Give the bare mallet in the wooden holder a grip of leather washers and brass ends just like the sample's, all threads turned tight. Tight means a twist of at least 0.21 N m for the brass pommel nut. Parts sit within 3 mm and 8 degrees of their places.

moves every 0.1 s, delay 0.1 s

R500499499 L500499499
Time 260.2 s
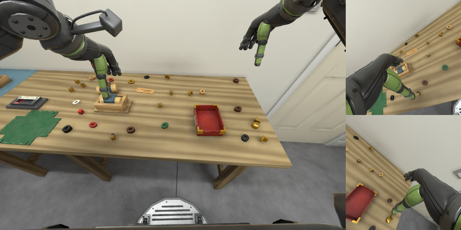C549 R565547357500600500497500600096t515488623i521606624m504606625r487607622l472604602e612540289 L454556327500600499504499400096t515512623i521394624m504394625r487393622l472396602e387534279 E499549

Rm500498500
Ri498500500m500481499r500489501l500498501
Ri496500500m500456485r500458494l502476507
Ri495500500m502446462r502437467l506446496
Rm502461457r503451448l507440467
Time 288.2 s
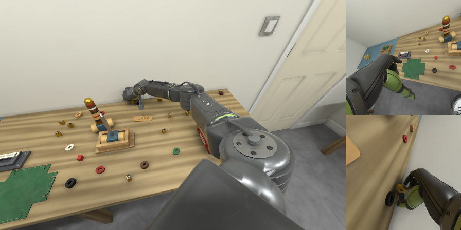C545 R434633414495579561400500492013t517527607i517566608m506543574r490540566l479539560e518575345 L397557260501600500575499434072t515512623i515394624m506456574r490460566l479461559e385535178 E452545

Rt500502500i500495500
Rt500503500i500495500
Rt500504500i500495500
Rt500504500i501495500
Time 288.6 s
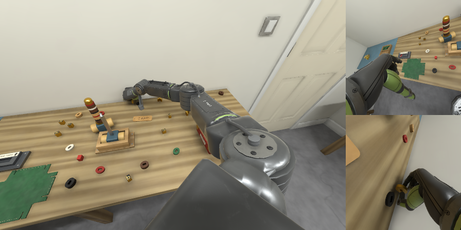C545 R434633414495579561400500492007t517530607i518560608m506543574r490540566l479539560e518575345 L397557260501600500575499434072t515512623i515394624m506456574r490460566l479461559e385535178 E452545

Rt501504499i501495499
Rt500503499i500494499
Rt500503500i500495500
Rt500499500i500499500
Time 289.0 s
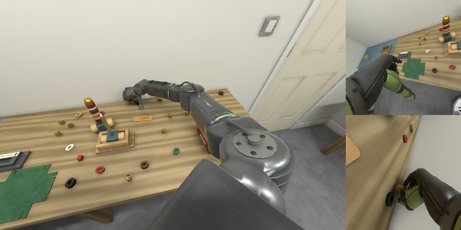C545 R434633414495579561400500492000t518534607i519555608m506543574r490540566l479539560e518575345 L397557260501600500575499434072t515512623i515394624m506456574r490460566l479461559e385535178 E452545

Rt501503498i501497498m500500499r500500499l500500499
Rt501507496i502494495m500500497r500500497l500500497
Rt501510495i502492494
Rt500508496m500500497r500500497l501500497
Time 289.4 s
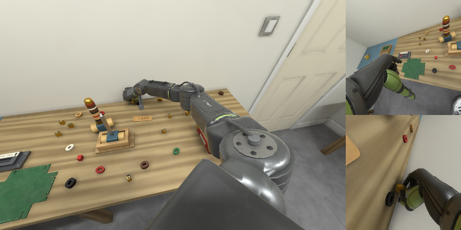C545 R434633414495579561400500492000t518535606i520554608m506543572r490540564l479539558e518575345 L397557260501600500575499434072t515512623i515394624m506456574r490460566l479461559e385535178 E452545

Rt501509496i501490495m500500497r500500497
R501497498m500500497r500500497l501501498
R501495497m500500497r500500497l500500498
R501491495m500500497r500500497l500500498e503492503
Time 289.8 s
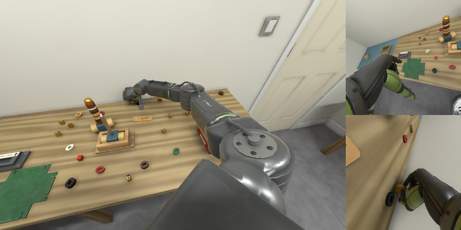C545 R434632413495579561400500492000t518535606i519554608m506543568r491540560l479540555e519574345 L397557260501600500575499434072t515512623i515394624m506456574r490460566l479461559e385535178 E452545

R501487493499501500500
R501485490496504499500t501510495i502490493m500500497r499501498l500501498
R501485488494506499500
R501487487492508498500
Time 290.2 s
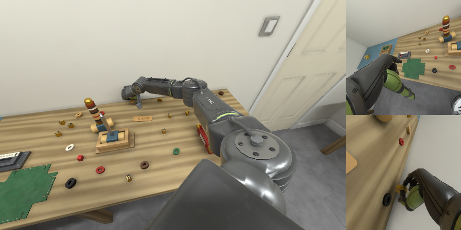C545 R434628410498581558400500496000t518535606i520553608m506543565r490540558l479540552e521571346 L397558260501600500575499434072t515512623i515394624m506456574r490460566l479461559e385535178 E452545

R500491485490510498500m500501499r500502499l500501499
R497494483489511498500
R497498483488511497500
R497500484488511497500
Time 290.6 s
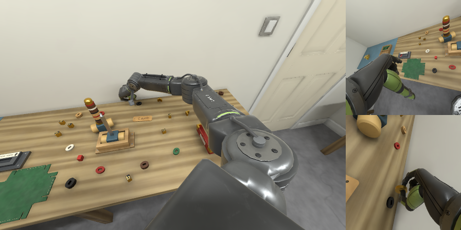C545 R434625403508589545401504511000t517536606i521553608m506544563r490542556l478541551e520568347 L397558260501600500575499434072t515512623i515394624m506456574r490460566l479461559e385535178 E452545

R497501485488512498500
R497501485488512498500
R497501484487512498500
R497501484488512498500
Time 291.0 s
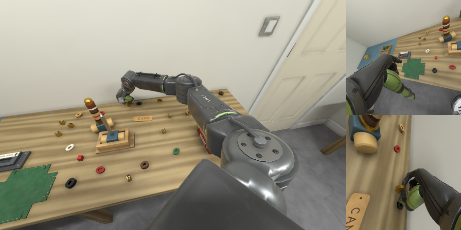C545 R433627396518595525404511527000t517536606i521553608m506544563r490542556l478541551e515567346 L397558260501600500575499434072t515512623i515394624m506456574r490460566l479461559e385535178 E452545

R497502485488511497500t503509496i500490493m500501499r500501499
R498502485488511497500
R498502484488512498500
R498501486489511498500
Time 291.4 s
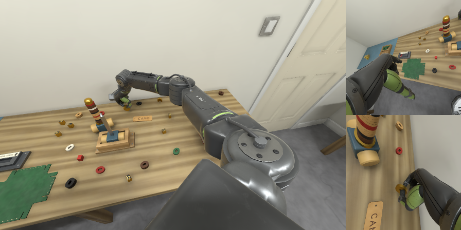C545 R432628389524597503411521540000t519535607i519554608m506545562r490543556l478541551e509567344 L397558260501600500575499434072t515512623i515394624m506456574r490460566l479461559e385535178 E452545

R499501488490510498500
R499501490492508499500
R500500493495505499500
R500499495497502499500
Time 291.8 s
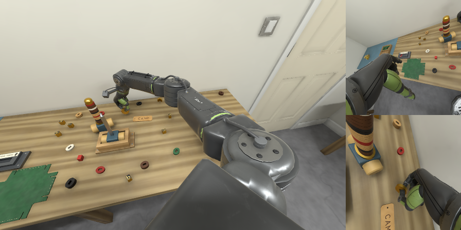C545 R431630384526596486418529549000t519535607i519553608m506545562r490543556l478541551e504567342 L397558260501600500575499434072t515512623i515394624m506456574r490460566l479461559e385535178 E452545

hold
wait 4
R502499500
hold
hold
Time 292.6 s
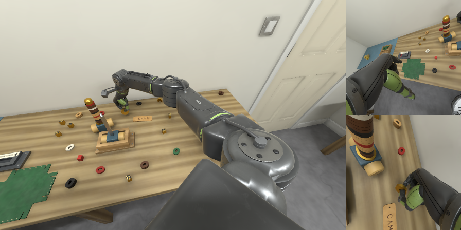C545 R431630383527595484419531549000t519535607i519553608m506545562r490543556l478541551e503567341 L397558260501600500575499434072t515512623i515394624m506456574r490460566l479461559e385535178 E452545

hold
R501501499t500510495
R501503499
R501505498
R501505499
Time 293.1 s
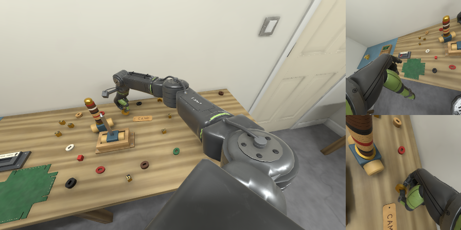C545 R431631383527595484419531549000t519535607i519554608m506545562r490543556l478541551e503568341 L397558260501600500575499434072t515512623i515394624m506456574r490460566l479461559e385535178 E452545

R500503499
R500501499
hold
hold
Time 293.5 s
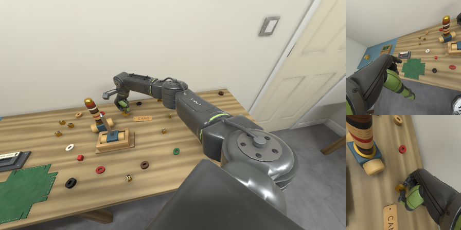C545 R431633383527595484419531549000t519535607i519554608m506545562r490543556l478541551e502569341 L397558260501600500575499434072t515512623i515394624m506456574r490460566l479461559e385535178 E452545

hold
R501499499500501501500t500505498i501495497
R500499500t500499500i500499500
R500499500501500501500t500498500i500502500
R499498500t500495501i499504500
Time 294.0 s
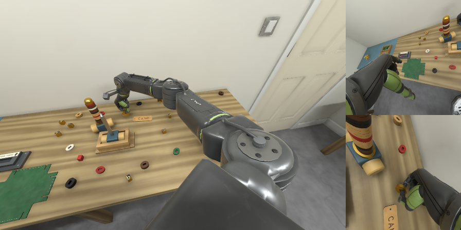C545 R431633383526595484419530550000t519534607i519554608m506545562r490543556l478541551e503569341 L397558260501600500575499434072t515512623i515394624m506456574r490460566l479461559e385535178 E452545

R499499501501500502500t499490499i498513499m500500502r500499502l500499502
R498499501501500503500t498481502i498521499m500499506r500497503l501497503
R499500501502500502500t497485501i497520501r500498506l500498505
R499500501502500502500t498492501m500500506r500499504
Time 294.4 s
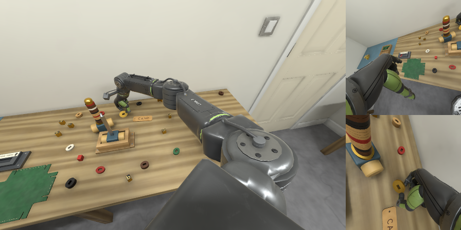C545 R430633384523596485418527550019t518522607i517568608m506545565r490541558l478540553e503569341 L397558260501600500575499434072t515512623i515394624m506456574r490460566l479461559e385535178 E452545

R499500501501500502500m500500505l500500502
R499499501501500502500i500501500m500499505r500500502l501500502
R499499500
R500499500501500501500r500500502l501500502
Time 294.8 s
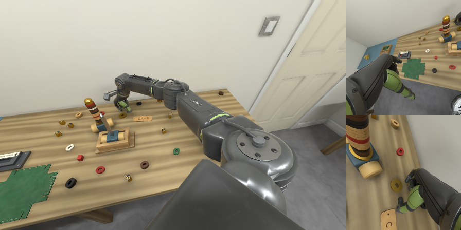C545 R429633385520597487417524550032t516514608i515579609m506544572r490540562l478539557e504570341 L397558260501600500575499434072t515512623i515394624m506456574r490460566l479461559e385535178 E452545

R500499500r500500502l500500502
Rr500500502
Rr500500502
hold
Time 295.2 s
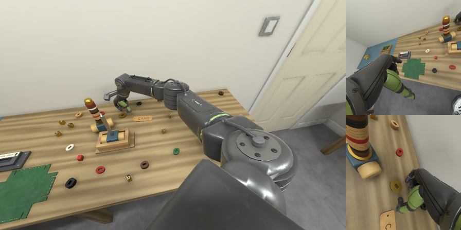C545 R428634385519597488417523551032t516514608i516579609m506543574r490540565l479539559e504570341 L397558260501600500575499434072t515512623i515394624m506456574r490460566l479461559e385535178 E452545

R501499499500501501500
R501498498499504503500t500503499i500497499r500500499l500500499
R501497497497507506500t500501499i500499500r499500500l501500500e509499505
R500496497496509509500t500502500i500498500
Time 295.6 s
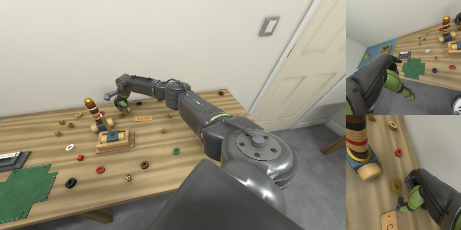C545 R428633385516598486418521554030t516516608i516578609m506543574r490540565l478539559e505570342 L397558260501600500575499434072t515512623i515394624m506456574r490460566l479461559e385535178 E452545

R500496497496511511500t500504500i500496499m500500497r500501498l500501498
R500497496496512512500t500505499i501495498r500500497l501500497
R499496495496513512500t501505498i501495497m500500497r500500497l501500497
R499497495496513512500t500497499i500504500m500500503r500500502l500500502
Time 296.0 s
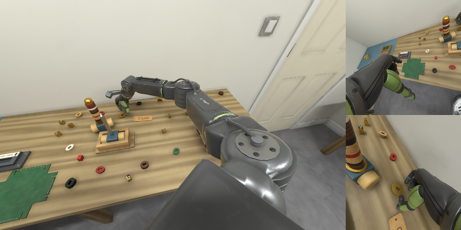C545 R427632383497598479426512566023t516520607i516573607m506543571r490540563l479539557e513571344 L397558260501600500575499434072t515512623i515394624m506456574r490460566l479461559e385535178 E452545

R499497495496513513500i499505501r500500502l500500502
R500497495497512512500r500500502
R500496496498510510500r500500501l500500501
R500497497499507507500r500500501
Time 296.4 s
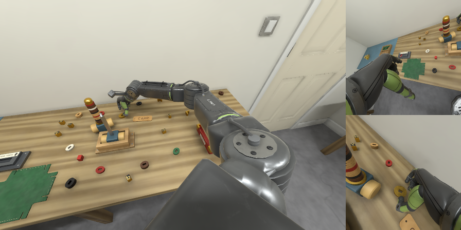C545 R425631381475594477438503578029t516517607i516578608m506543574r490540565l479539559e522574346 L397558260501600500575499434072t515512623i515394624m506456574r490460566l479461559e385535178 E452545

R499498497499505505500
hold
R500499499500500501500
hold
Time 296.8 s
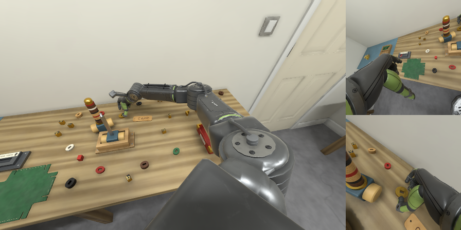C545 R425631381468592477443500582029t516516607i516578608m506543574r490540566l478539559e526575346 L397558260501600500575499434072t515512623i515394624m506456574r490460566l479461559e385535178 E452545

hold
R501502499
R500506499
R500510499
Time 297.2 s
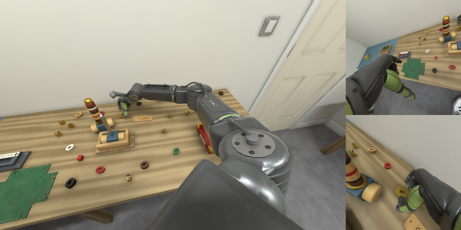C545 R425632381468592477442500582029t516516607i516578608m506543574r490540566l478539559e526575346 L397558260501600500575499434072t515512623i515394624m506456574r490460566l479461559e385535178 E452545

R500511499
R500510499
R500509500
R501506500
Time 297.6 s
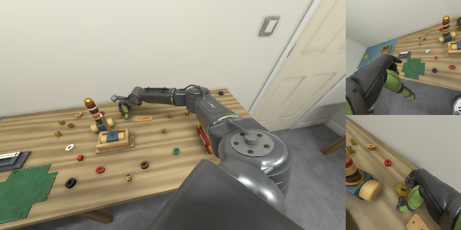C545 R424637381468592477442500582029t516516607i516578608m506543574r490540566l478539559e524577345 L397558260501600500575499434072t515512623i515394624m506456574r490460566l479461559e385535178 E452545

R501503499
R501501499
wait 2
Rt501505500i501495500
hold
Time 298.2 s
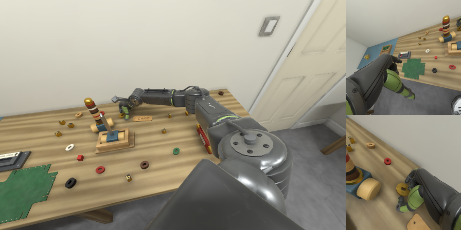C545 R424638381468592477442500582029t516517607i516578608m506543574r490540566l478539559e524578345 L397558260501600500575499434072t515512623i515394624m506456574r490460566l479461559e385535178 E452545

R500500499i500495500
Rt500503500i500495500
Ri501495500
Rt499499500i500499500
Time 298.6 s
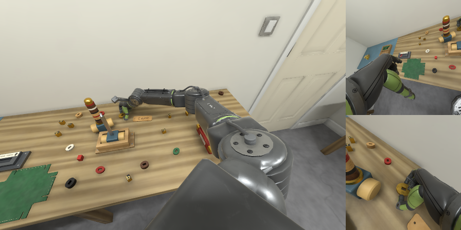C545 R424638381468592477442500582021t517521607i517572608m506543574r490540566l478539559e524579345 L397558260501600500575499434072t515512623i515394624m506456574r490460566l479461559e385535178 E452545

Rt500503498i501496498m500500498r500500498l501500499
Rt500507498i501493497m500500497r500500497l501500497
R501499499m500500497r500500497
Rt499503500i500496499m500500497r500500497l501500497
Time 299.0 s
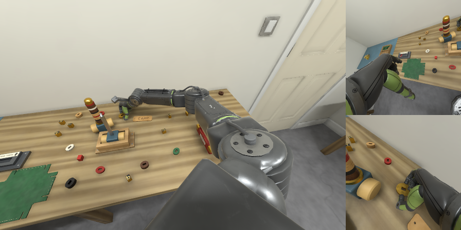C545 R424639381468592477442500582020t517522606i517570607m506543572r490540564l479539558e524579345 L397558260501600500575499434072t515512623i515394624m506456574r490460566l479461559e385535178 E452545

R501496499t499502499i500498499m500500497r500500497
R501492499m500500497r500500497l500500498
R502483497501501500500t500501499m500500497r500500497l500500498
R503474494501503500500t501503499i501494499m500500497l500501498e508486505
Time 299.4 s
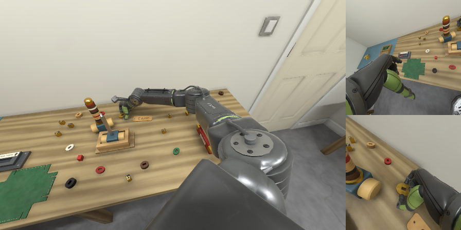C545 R425637381468592477442500582020t516522606i517571607m506543569r490540561l479539555e524578345 L397558260501600500575499434072t515512623i515394624m506456574r490460566l479461559e385535178 E452545

R507466490500505500500m500500497r500501498l500501498
R510461484500506500500t501504499i501494499m500500497r500501498
R513459479500507500500t500506498i501493498m500501498l500501499
R515459475499507500500t500507498i501492497m500501498r500501499l500501499
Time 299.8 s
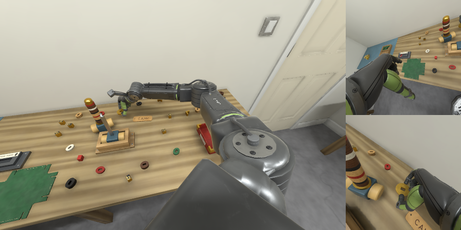C545 R427625377467592480448500585020t517522607i517570608m506544565r490541558l479540552e531572347 L397558260501600500575499434072t515512623i515394624m506456574r490460566l479461559e385535178 E452545

R517461472499507500500t500508498i501491497m500501499
R517463469500508500500t500509497r499501499l500501499
R517464466500508499500t500510496i502489496r499501499
R517465465499507499500r500501499e508484502
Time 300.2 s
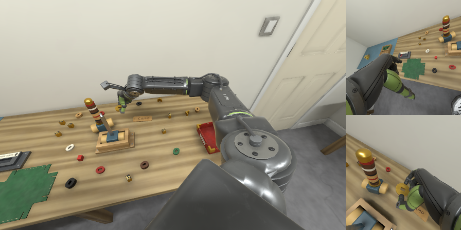C545 R434608366464592484459499591020t517522607i517570608m506545563r490542557l478541551e539567348 L397558260501600500575499434072t515512623i515394624m506456574r490460566l479461559e385535178 E452545

R516467464499507500500t501511496i502488495r500501499
R514469462500507499500
R509471464500507499500
R503475466499506499500
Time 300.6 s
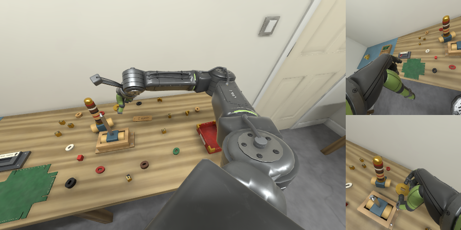C545 R441593350462592489470499595020t518522607i517570608m506545563r490543556l478542551e541561349 L397557260501600500575499434072t515512623i515394624m506456574r490460566l479461559e385535179 E452545

R498482471499505499500
R494487478500503500500
R493492485500502500500
R495496492
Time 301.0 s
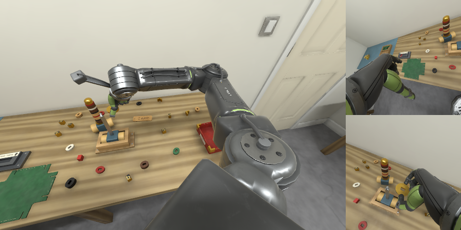C545 R441585339461592492477499597020t518522607i517570608m506545563r490543556l478542551e533558350 L397558261501600500575499434072t515512623i515394624m506456574r490460566l479461559e385535179 E452545

R497498496
R499499498
hold
hold
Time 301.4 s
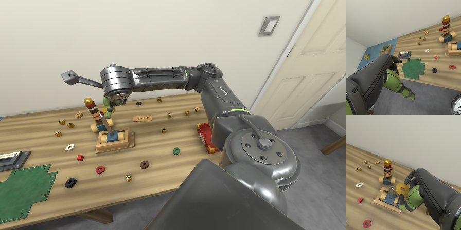C545 R439585336462592492478500598020t518522607i517570608m506545563r490543556l478542551e530558349 L397558260501600500575499434072t515512623i515394624m506456574r490460566l479461559e385535179 E452545

hold
R495499499499499500500
R489498497498497500500
R484498496497496500500
R483499497497496500500
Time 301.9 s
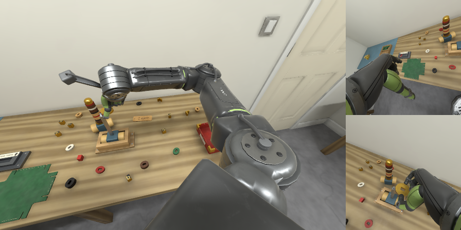C545 R437585336462592489476501597020t518522607i517570608m506545563r490543556l478542551e528558349 L397557260501600500575499434072t515512623i515394624m506456574r490460566l479461559e385535179 E452545

R487500498498496500500
R493501498
R498504498500499500500
R500507499
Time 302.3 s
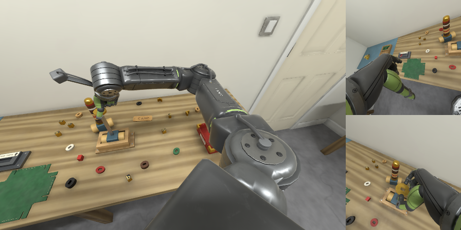C545 R431585335463592484471505596020t518522607i517570608m506545563r490543556l478542551e524559349 L397558260501600500575499434072t515512623i515394624m506456574r490460566l479461559e385535179 E452545

R501508499e501500500
R501510500
R501514500
R501519499
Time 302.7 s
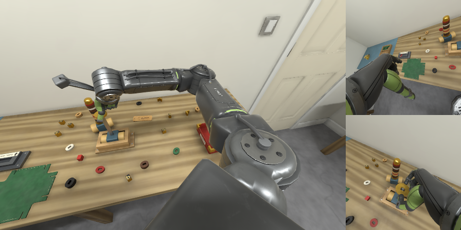C545 R431589335463592484471505595020t518522607i517570608m506545563r490543556l478542551e524559349 L397557260501600500575499434072t515512623i515394624m506456574r490460566l479461559e385535179 E452545

R501524499
R501528500
R501530499
R501529499
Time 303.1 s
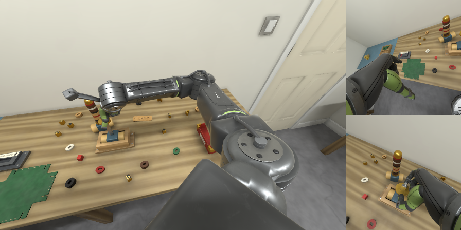C545 R431600335463592484471505596020t518522607i517570608m506545563r490543556l478542551e526565348 L397557260501600500575499434072t515512623i515394624m506456574r490460566l479461559e385535179 E452545

R501529499
R501529499e501511497
R501526499e502509498
R501522499t499511496
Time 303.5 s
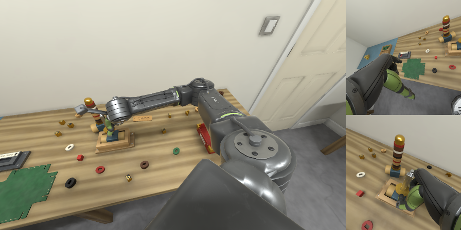C545 R431614335463592484471505596020t518522607i517570608m506545563r490543556l478542551e527571347 L397557260501600500575499434072t515512623i515394624m506456574r490460566l479461559e385535179 E452545

R501515499
R501506499
R501501499
R501500499
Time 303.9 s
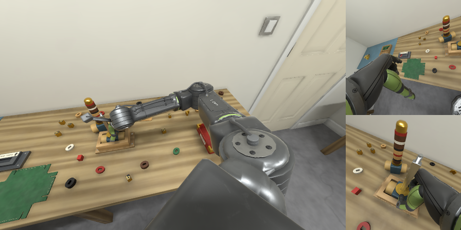C545 R431621335463592484471505595020t517522607i517570608m506545563r490543556l478542551e527574346 L397557260501600500575499434072t515512623i515394624m506456574r490460566l479461559e385535178 E452545

hold
hold
Rt500506498i501494498
Rt500500501i500499500
